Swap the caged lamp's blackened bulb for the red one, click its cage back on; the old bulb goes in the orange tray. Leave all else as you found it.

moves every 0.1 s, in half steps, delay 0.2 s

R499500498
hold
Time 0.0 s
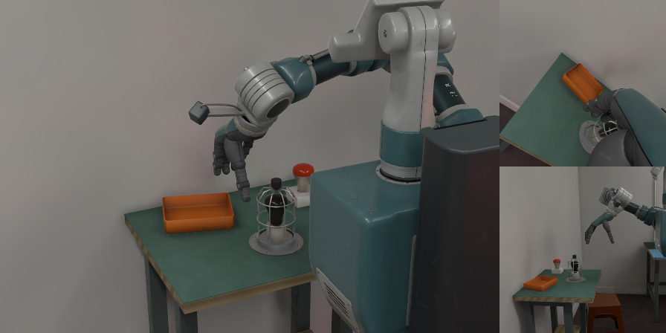C524 R491654575500600500461500592096t515488623i521606624m504606625r487607622l472604602e567600602

Ri501500500r500489501l500498501
Ri502500500m501500500r500458494l502476507
Rm502500500r502436467l506446496
Rm502500500r503447447l507438468
Ri501500500r502475452l504460454
hold
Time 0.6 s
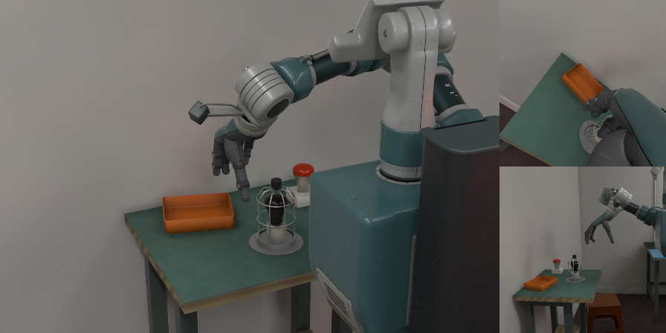C524 R491654575500600500461500592096t515488623i523605624m505606625r488565615l474579609e567600602

Rl501500485
Rr500500498l501500497
Rl501500498 B500500505
B500498518
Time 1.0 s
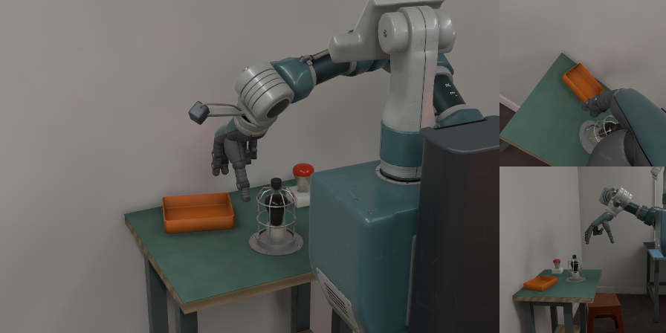C524 R491654575500600500461500592096t515488623i524605624m506606625r490540567l478539564e567600602

Rr500500499l500500498 B499496535
Rl500500498 B499495551
B499494562
B500493567
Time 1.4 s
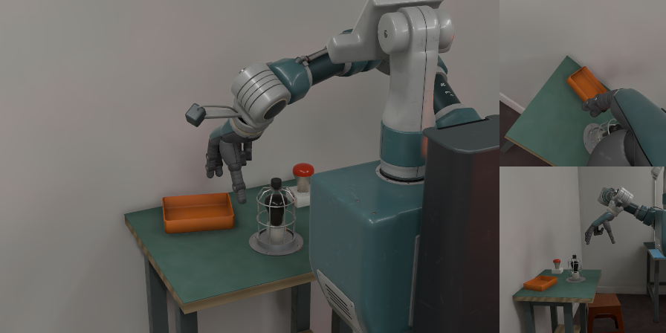C524 R488654572500600500457500590096t515488623i524605624m506606625r490540567l479539562e563600602

B499493566
B499494560
B499495550
B500497535
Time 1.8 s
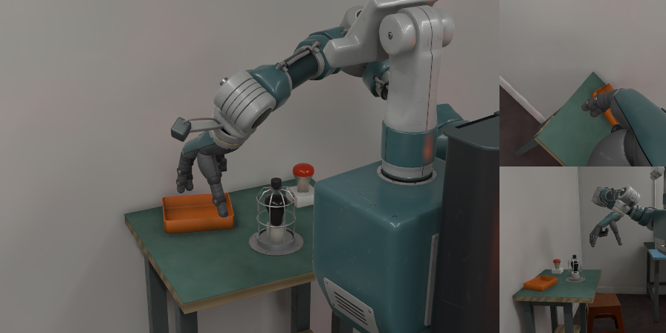C524 R478654558500600500440501580096t515488623i524605624m506606625r490540566l478539560e546600602

B500499517
hold
hold
hold
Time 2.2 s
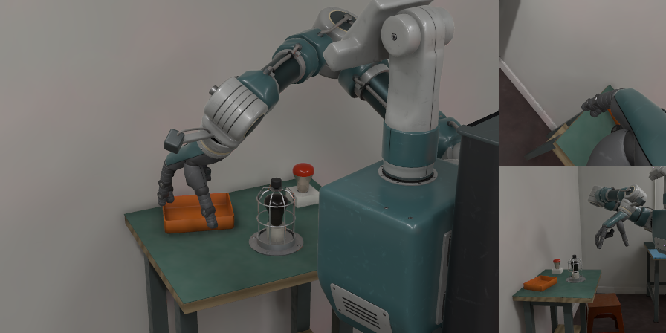C524 R473654549500600500432500573096t515488623i524605624m506606625r490540566l478539560e536600601

hold
R509502516t500501500i500496501m500499500
R521506537500502500500
R534510564500504500500t500513503i500491502m500493501r500501499l501500498
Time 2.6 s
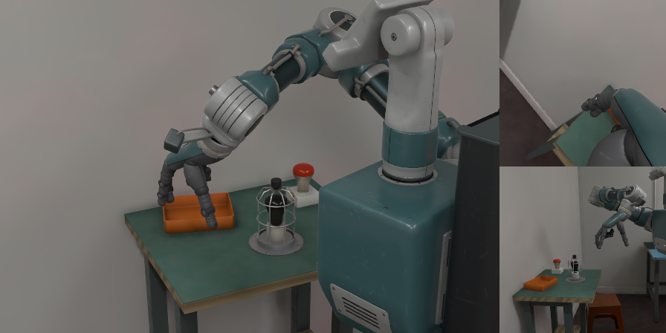C524 R473654550500600500432500573096t515488623i524605624m506606625r490540566l478539560e536600601

R542514583500504500500t500503501i500499500m500496500r500501500l501500499
R547516594500504500500i500501500
R549516595502504499500r500500501e598526551
R549516595502506499500e602524542
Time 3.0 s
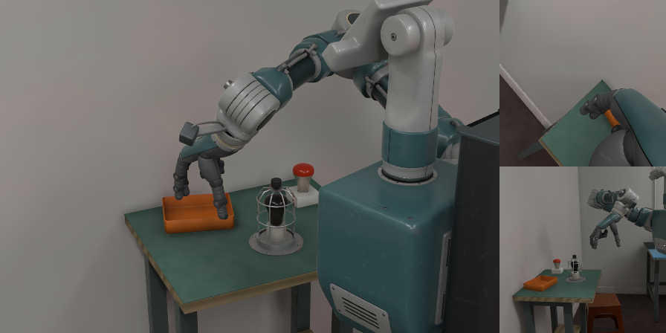C524 R479656562500600499434501575089t515495625i524598626m506601626r490540565l479539559e547604610

R549514595
R549514595500504500500
R549516595501506502500
R549516595503506501500
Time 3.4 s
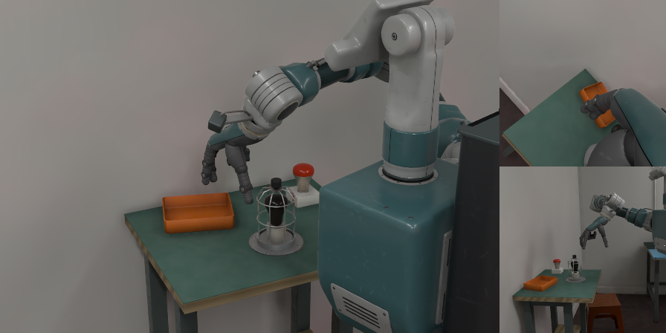C524 R489659581500600500436501577095t515492624i524602626m506602625r490540566l479539559e569610619

R547516594502504499500e597532504
R547518594502506499500
R547520594
R548522591500504500500
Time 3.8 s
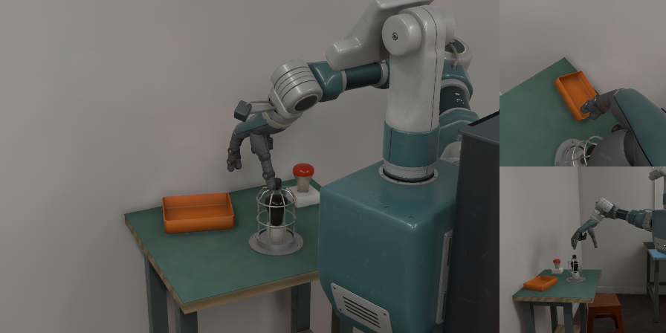C524 R500663604500600500439500579095t515492624i524602626m506602625r490540566l479539559e590618622

R543520584500506500500
R531516563
R520510540
R511504519
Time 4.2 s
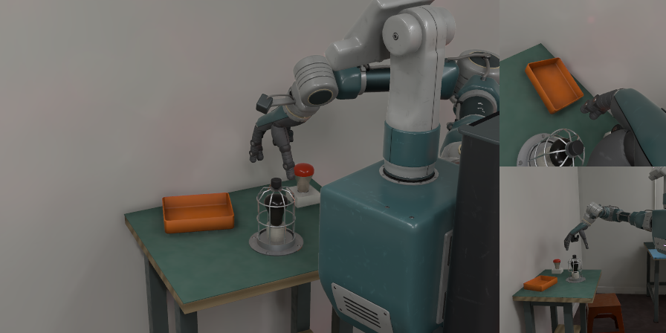C524 R510668624500600499442501581095t515492624i524602626m506602625r490540566l479539559e607626621

hold
hold
hold
hold
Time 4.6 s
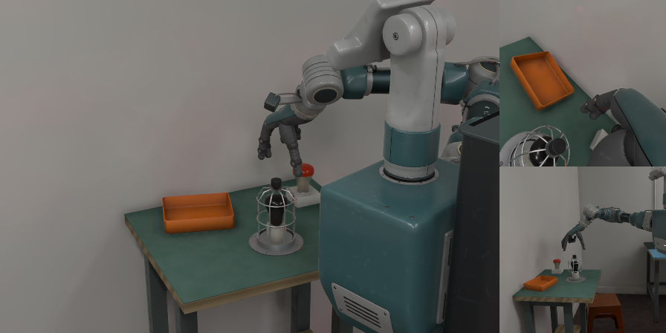C524 R513670630500600500442501582095t515492624i524602626m506602625r490540566l479539559e611628620

hold
R498496494
hold
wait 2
R494516495500516500500t500501500e483494504
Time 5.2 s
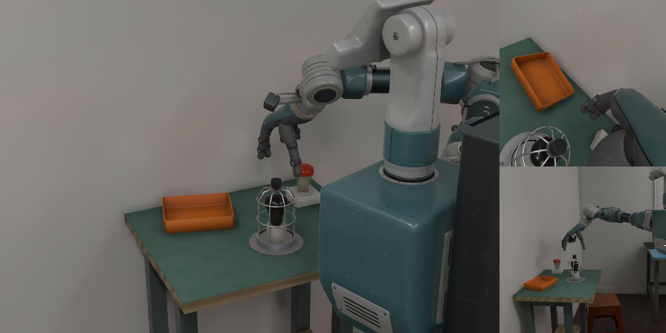C524 R513669630500600500442500582095t515492624i524602626m506602625r490540566l479539559e610628620

R487534492500534500500
R480554489502546499500
R482564488502548499500
R487564492500534500500
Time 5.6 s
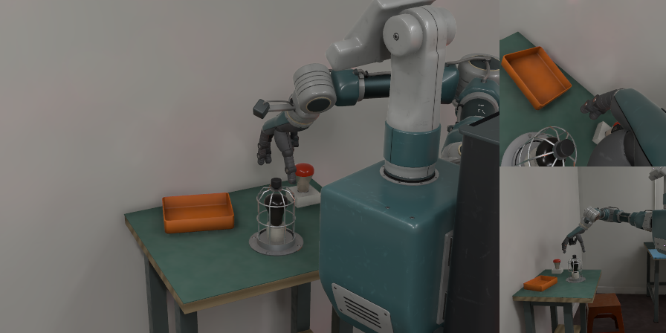C524 R512673629500600500452500588094t515493624i524602626m506602625r490540566l479539559e606627621

R495556496500516500500
R501542497
R501530497t500504500i500498500m500497500
R499516496t500506500i500495500m500495500
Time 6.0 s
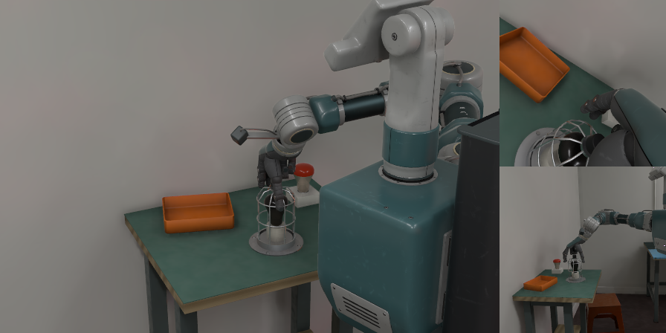C524 R509687628501600500475500597094t515493624i524602626m506602625r490540566l479539559e596630624

hold
Rt500505500i500496500m500495500
Rt500506500i500496500m500495500
Rt500506500i500496500m500495500
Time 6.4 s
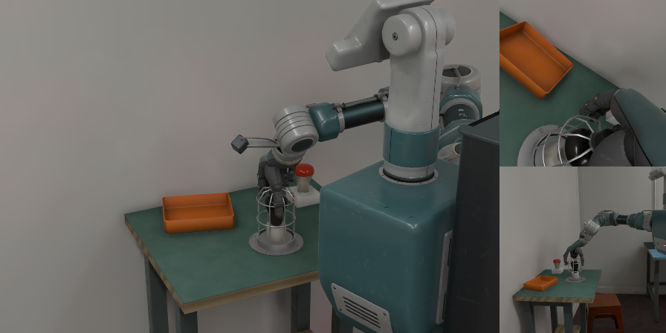C524 R509690628500600500475500597083t515499624i524597626m506597625r490540566l479539559e596632624

Rt500506500i500496500m500495500
Rt500505500i500496500m500495500
Rt499500500i500496500m500495500
Rt500499500i500496500m500495500
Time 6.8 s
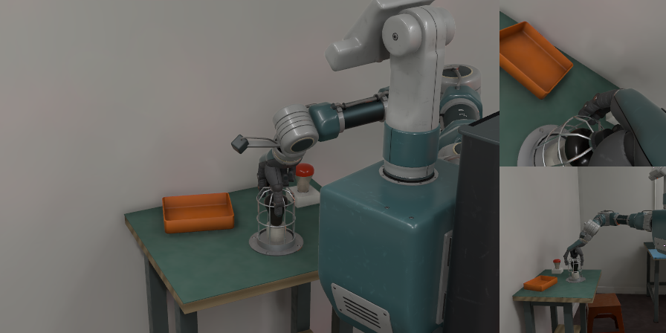C524 R509690628500600500475500597072t515504624i524592626m506591625r490540566l479539559e596632624

Ri500496500m500495500
Ri500496500m501500500
Rt500511500i500498500m500497499r500500499
Rt500521500i500494500m500492499r500500497l500500498
Rt501528498i499490500m500487498
R499490498i499489500r500500497l501500497e502490499
R500480500t501526497i499487499m500486498r500500497
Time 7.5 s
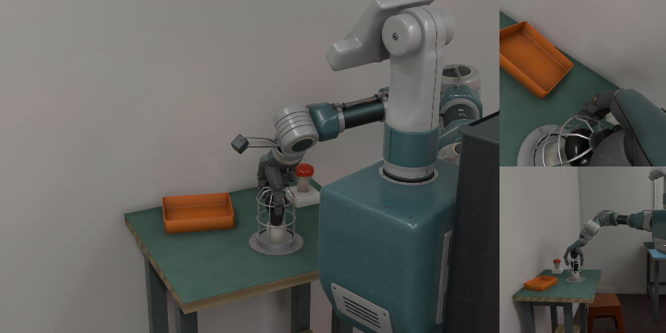C524 R509690628501600500475500597067t515505624i524588625m506588625r490540565l479539559e596632624

R500472500m500487498l501501497
R499464498r500500497
R499456496r500500497l500500498
R499452498m500489499l500500498
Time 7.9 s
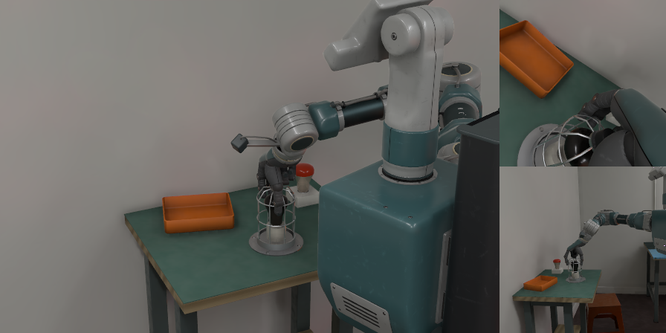C524 R509689628501600499475501597063t516508624i524586625m506586625r490540562l479539556e596631624

R499432498r500501497l500500498
R501416497e505464494
R498408494500502500500
R490412490r500501498l500501499
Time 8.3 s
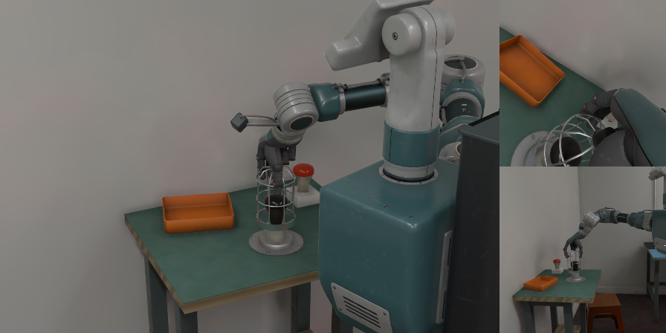C524 R509677628500600500475500597062t516508624i524586625m506585625r490540559l479540553e596627623

R461438476500508500500
R432468457500514500500
R411492445502516499500r499501499l500501499e386470496
R406508441500518500500e377476487
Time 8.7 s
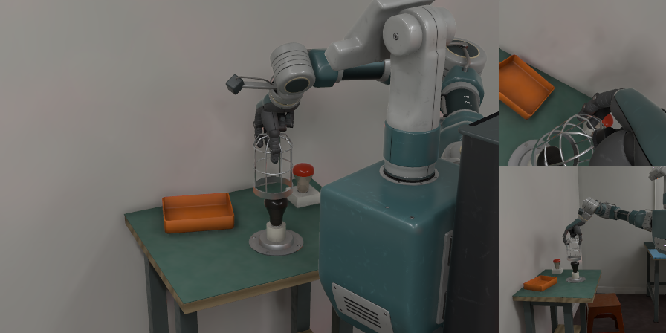C524 R506660626500600500478500598062t515508624i524586625m506585625r490542557l478541552e592619622

R413530444500522500500e383476478
R424552450500524500500e394492476
R448576467501522502500e418520483
R473596482501520502500e446544496
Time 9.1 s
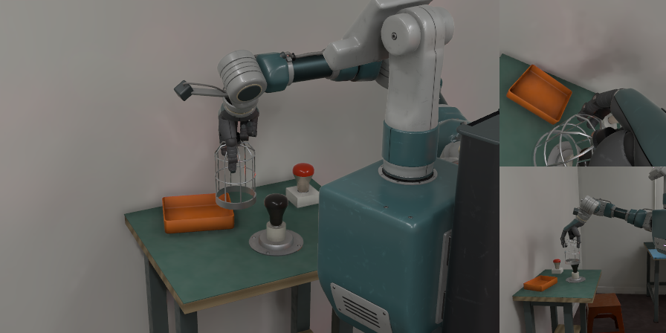C524 R489661616500600500490500599062t515508624i524586625m506585625r490542556l478542551e566613620

R493596493500518500500e464548501
R499582496500514500500e477542501
R501556497501510502500
R501534497
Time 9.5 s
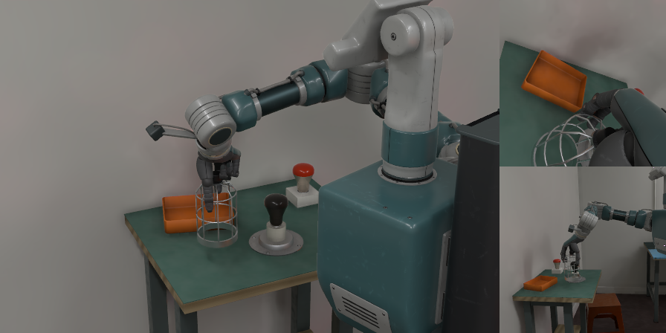C524 R479681610501600500507500600062t515508624i524586625m506585625r490542556l478542551e553620618

R501522497
R501518497
R499510498
hold
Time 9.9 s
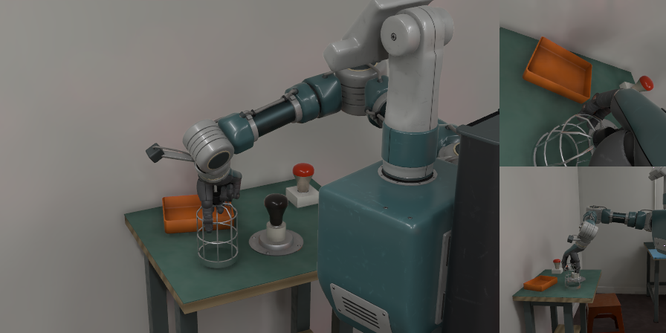C524 R479690610500600500512500599062t515508624i524586625m506585625r490542556l478542551e551625618

R501500497
hold
Rt501518498i499491500m500492499
Rt500506500i500497500m500497500
Rt500499500i500501500m500501500
Rt500499500i500501500m500501500
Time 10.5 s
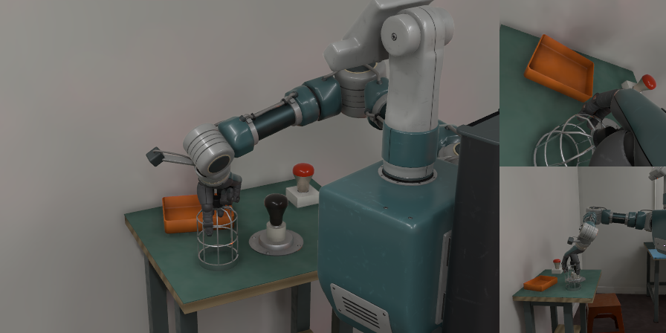C524 R479692610500600500512500599062t515508624i524586625m506586625r490542556l478542551e551626618

Rt500499500i500502500m500501500
Rt500499500i500502500m500502500
Rt500495500i500505500m500505500r500499502l500499501
Rt500489500i499509500m500512500r501497503
Rm501513500r500498506l501498505
Rt500494500m501507500r500499504l501499504
Rm501500500r500500503
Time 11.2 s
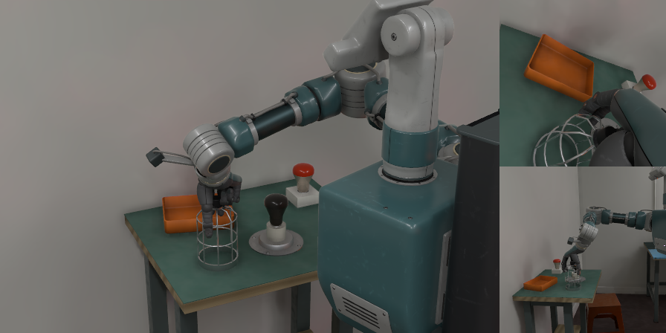C524 R479692610500600500512500599077t515501624i525594625m506593625r490541557l478541551e550626618

Rr500501504l500500505
R501496497t500499500i500502500m500500501r500500504
R500480500t500497500i500503500m500503500r500501504
R501460502500502500500t500504500i500494500m500496500r500500502
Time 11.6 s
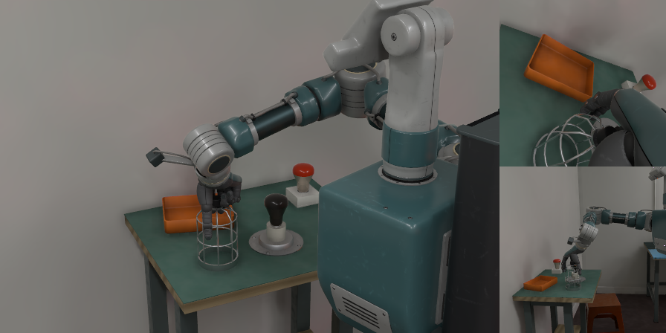C524 R479692610500600500512500599088t515495624i524598625m507599625r490540562l478540556e550626618

R500434500500514500500t500511501i500487501m500490500e498452489
R504420499499526498500t500513500i500486500m500488500e491422477
R528426512500544500500t500510500i500494500m500494500e503408473
R558448531500556500500t500503500i500497500m500495500e523416477
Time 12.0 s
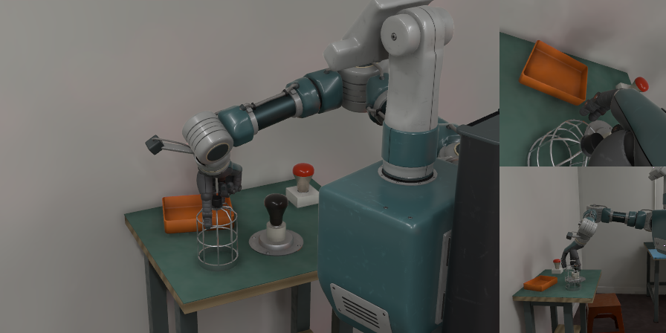C524 R480686610500600500513500599087t515496624i524597625m507598625r490541566l478540560e551621617

R582474545500560500500t500501500i500498500m500498500e543444492
R593496550500558500500t500509500i500494500m500495500r500500499l501500499e551470504
R594512552499558498500t500501500i500499500m500499500r500499500l501499500e553484510
R589524548499558498500t500510499i500496500m500494499r500500499l501500499e548500513
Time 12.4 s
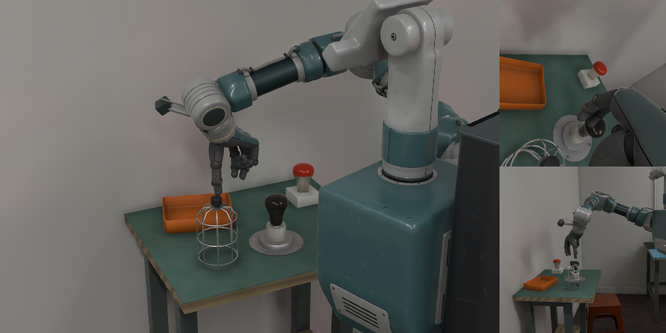C524 R490672617500600500551500586065t515506625i524586625m507588625r490540566l478540560e556604613

R567546537502558499500t500497500i500503500m499500500r500500501l500500501
R542566522502552499500i500502500m500501500
R517564508501534497500
R504548499499516498500m500501500
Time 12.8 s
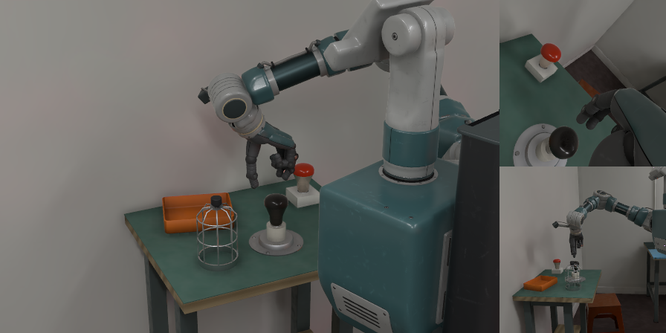C524 R509678627499600500582501557054t515513624i524583625m506583625r490540565l479539559e565604616

R501534497500506500500
R501528497
R501518497
hold
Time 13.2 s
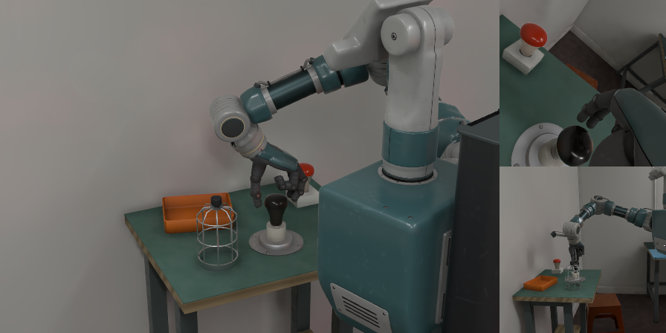C524 R511689628500600500591500542062t515509625i524585625m506586625r490540566l479539560e563610618

hold
hold
Rt500504500i500495500m500495500
hold
Rt500504500i500495500m500495500
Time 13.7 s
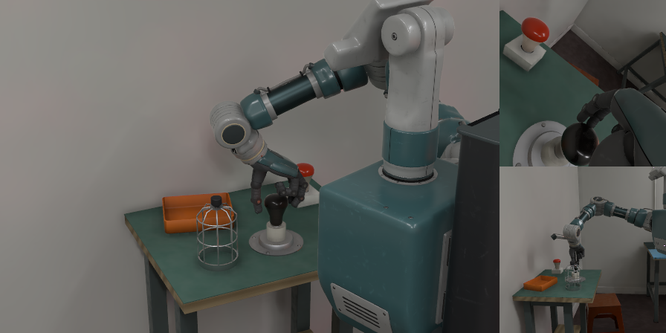C524 R511692628500600500591500542062t515509625i524585625m506586625r490540566l479539560e563612619

Rt500504500i500495500m500495500
Rt500504500i500495500m500495500
Rt500504500i500495500m500495500
Rt500504500i500500501m500495500
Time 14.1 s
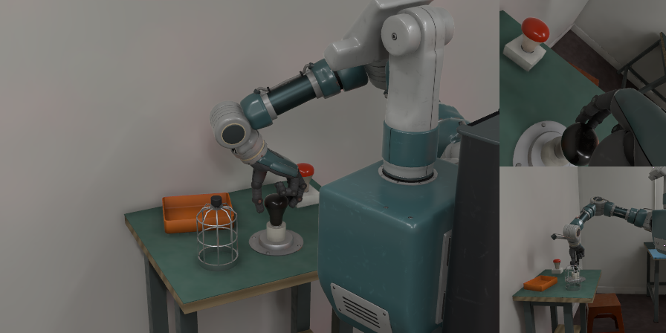C524 R511692628500600500591500542052t515513625i524579625m506580625r490540566l479539560e563612619

Rt500504500i500501500m501500500
Rt500505500m500501500
Rt500504499i500496499m500497499r500500499l500500499
Rt501513498i499491499m500491498r500500497l500500498
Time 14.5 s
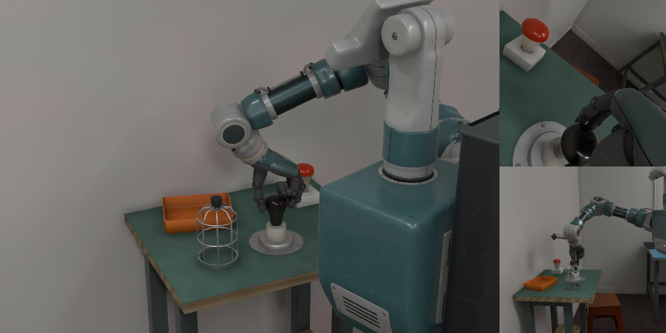C524 R511692628500600500591500542045t515517625i524578626m506577625r490540566l479539560e563612619

Rt502522495i499486498m500486496l501500497
R499498498500486500500t502524494i499486498m500486496r500500497
R499498498500460500500t502525493i499486497m499486496r500500497l501501497
R500496500501432502500r500500497e532482500
R500496500501408502500t499524493r500500497l500500498
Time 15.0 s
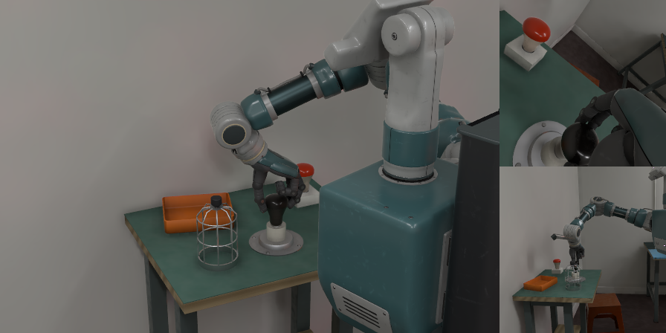C524 R511692628500600500590500543040t515519624i524575625m506575625r490540564l479539558e563612619

R497496499501394502500t497525494r500500497l500500498e573500511
R497496499501390502500e593522516
R499494498501390502500r500501497l500501498e610540514
R498494497502392499500
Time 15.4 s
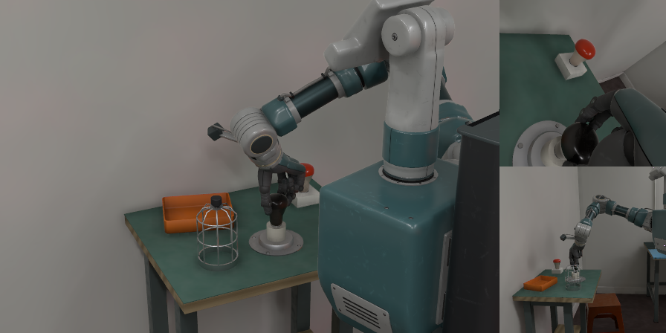C524 R511692628500600499547500588039t516520624i524575625m505573625r490540560l479540555e573610620

R498496497502392499500t503526493m501487496l500501498e618546499
R498494497501392502500
R501494497501396502500i498488498r499501499l500501498
R498494497501406502500
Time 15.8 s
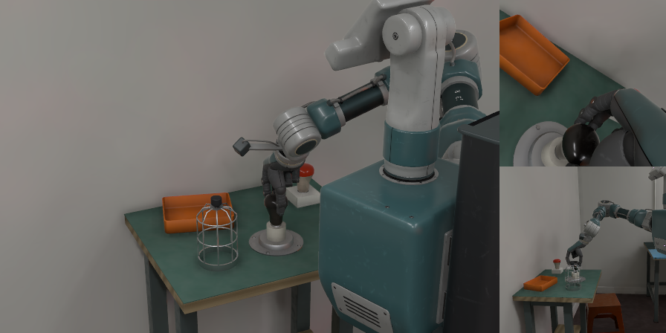C524 R511692628501600500469501595039t513519624i524574625m505574625r490541557l479541552e596618621

R498496497500414500500e550512485
R499496496500422500500r500502499
R499496496500426500500
R498496497500428500500e510520500
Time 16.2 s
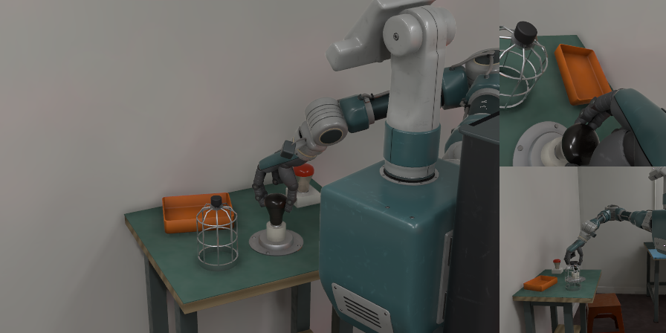C524 R511692629501600500415501553039t514519624i524574625m506574625r490542556l478542551e612623618

R498496497501428502500
R499496496501426502500
R499496496500424500500
R499496496499414498500
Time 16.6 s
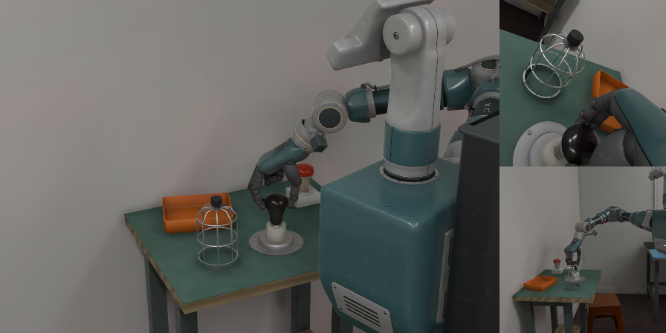C524 R511692629501600500400501503039t514519624i524574625m506573625r490543556l478542550e614626618

R499496496500402500500
R499496496500396500500
R499496496500392500500e412508520
R499496496500390500500
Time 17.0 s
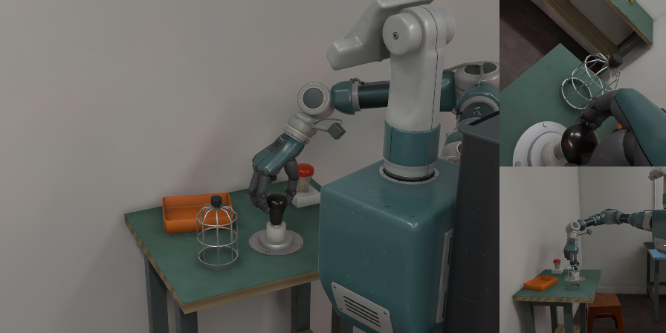C524 R511692629501600500412501452039t515519624i524574625m506573625r490543556l478542550e606630621

R501496494500390500500
R501496494501392497500e400496503
R501496494501392497500
R502496496503390498500
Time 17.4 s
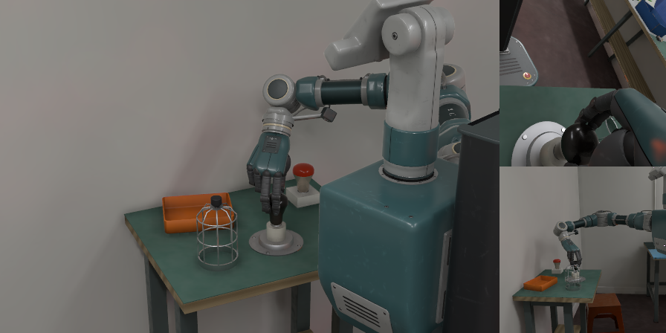C524 R511692629499600500472500404039t515519624i524574625m506573625r490543556l478542550e587633625

R502496496502390499500e428492491
R501496497503390498500e433470488
R501496497503392498500e448466487
R501494497503408498500e466470489
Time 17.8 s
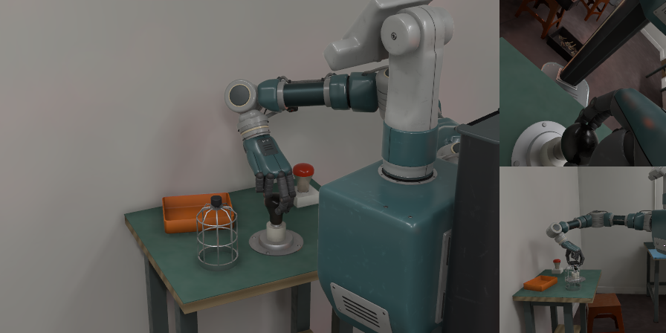C524 R511692628499600500549500413039t516519624i524574625m506573625r490543556l478542550e570631624

R501496497502428499500e479466490
R502496499502458499500
R502496499503482498500
hold
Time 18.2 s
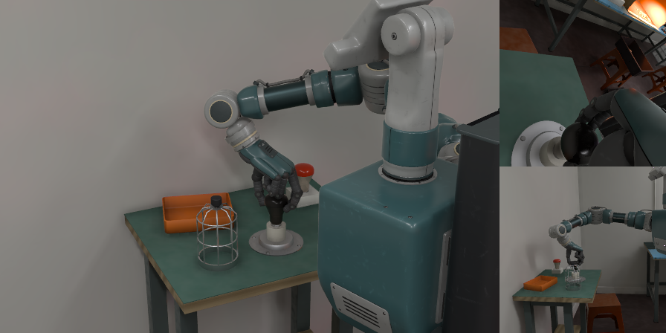C524 R511691628500600499596500470039t516519624i524574625m506573625r490543556l478542550e563624622

hold
hold
hold
R502494499
